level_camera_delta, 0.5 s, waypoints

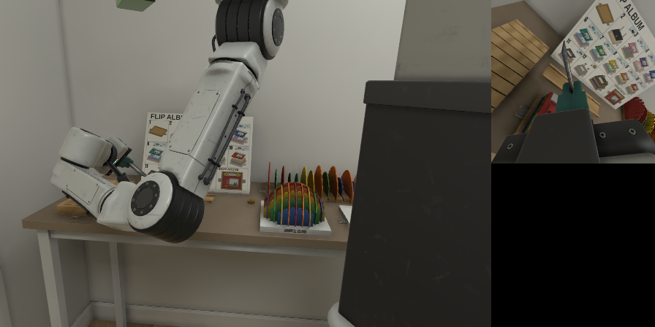R -349 234 873, 6 38 92, 61 -74 27, 5. Base. Camera 372, 1 25 97, 100 -4 0

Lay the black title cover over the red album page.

R556550451523483433495 B500500500
